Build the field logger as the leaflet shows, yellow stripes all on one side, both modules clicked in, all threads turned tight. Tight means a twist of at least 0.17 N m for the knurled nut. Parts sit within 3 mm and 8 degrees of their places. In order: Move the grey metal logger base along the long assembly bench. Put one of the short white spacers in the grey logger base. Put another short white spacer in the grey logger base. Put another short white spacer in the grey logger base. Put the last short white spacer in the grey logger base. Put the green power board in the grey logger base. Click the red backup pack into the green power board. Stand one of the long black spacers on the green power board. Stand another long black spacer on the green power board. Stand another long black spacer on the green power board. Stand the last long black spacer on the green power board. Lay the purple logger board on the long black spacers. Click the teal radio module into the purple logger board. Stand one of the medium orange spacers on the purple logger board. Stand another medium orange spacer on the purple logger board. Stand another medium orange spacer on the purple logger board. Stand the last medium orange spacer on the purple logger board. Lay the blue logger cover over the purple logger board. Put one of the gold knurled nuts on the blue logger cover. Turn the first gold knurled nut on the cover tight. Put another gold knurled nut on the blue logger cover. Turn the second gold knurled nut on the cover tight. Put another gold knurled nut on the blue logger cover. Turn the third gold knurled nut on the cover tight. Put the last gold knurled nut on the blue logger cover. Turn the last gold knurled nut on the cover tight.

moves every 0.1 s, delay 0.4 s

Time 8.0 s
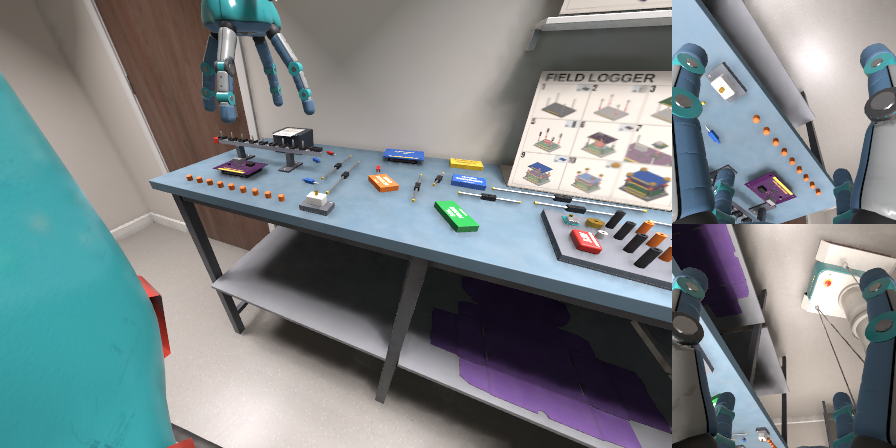C534 R624517243484598511403486482126t500427623i572500623m500572623r428500623e619458165 L473510338500600500483500401126t500573623i573500623m500427623r427500623e401445333 E546534

hold
hold
hold
hold
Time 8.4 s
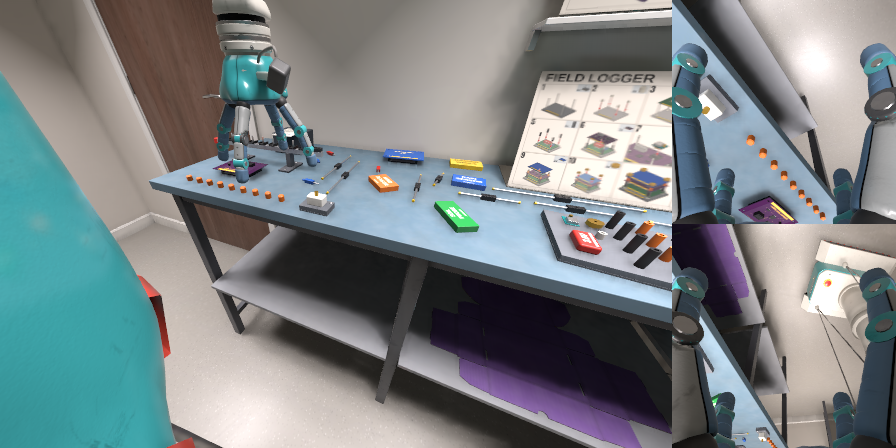C534 R624517243484598511403486482126t500427623i572500623m500572623r428500623e619458165 L473526338500600500483500401126t500573623i573500623m500427623r427500623e405449337 E546534

hold
R499498499 L499497500
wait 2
R500498500
hold
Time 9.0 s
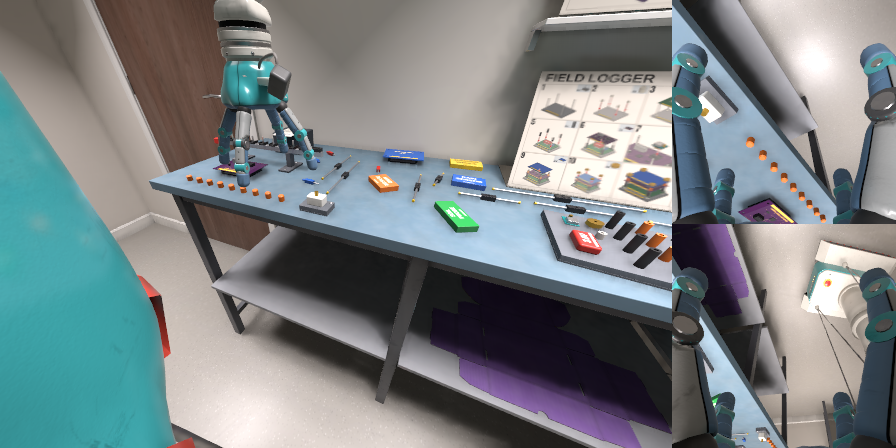C534 R624517243484598511403486482126t500427623i572500623m500572623r428500623e619458165 L473527338500600500483500401126t500573623i573500623m500427623r427500623e405449337 E546534

hold
Li504500498r496500498
Li511500494r489500494
Li516500491r484500491
Li519500488r481500488
hold
